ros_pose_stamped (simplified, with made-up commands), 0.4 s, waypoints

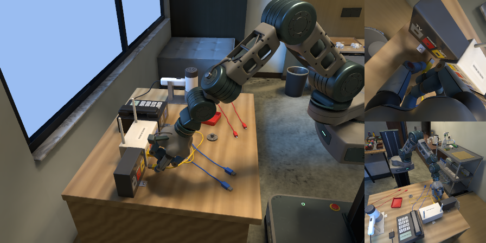R 692 273 54, 50 0 -87, -1 -100 0, 9, tips 0 -9 159, -16 0 127, 0 19 159, 23 0 96. Camera 493 912 638, 16 -83 -54, -99 -17 -3
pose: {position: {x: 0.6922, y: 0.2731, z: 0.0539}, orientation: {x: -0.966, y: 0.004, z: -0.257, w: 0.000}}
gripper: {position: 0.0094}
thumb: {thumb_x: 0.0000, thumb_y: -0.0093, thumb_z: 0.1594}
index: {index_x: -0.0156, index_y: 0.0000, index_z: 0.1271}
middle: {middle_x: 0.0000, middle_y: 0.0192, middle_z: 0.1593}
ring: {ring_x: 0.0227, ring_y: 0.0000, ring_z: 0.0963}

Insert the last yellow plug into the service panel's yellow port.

pose: {position: {x: 0.7109, y: 0.2729, z: 0.0541}, orientation: {x: -0.967, y: 0.013, z: -0.256, w: -0.012}}
gripper: {position: 0.0000}
thumb: {thumb_x: 0.0000, thumb_y: 0.0036, thumb_z: 0.1527}
index: {index_x: -0.0192, index_y: 0.0000, index_z: 0.1232}
middle: {middle_x: 0.0000, middle_y: 0.0016, middle_z: 0.1510}
ring: {ring_x: 0.0235, ring_y: 0.0000, ring_z: 0.0980}
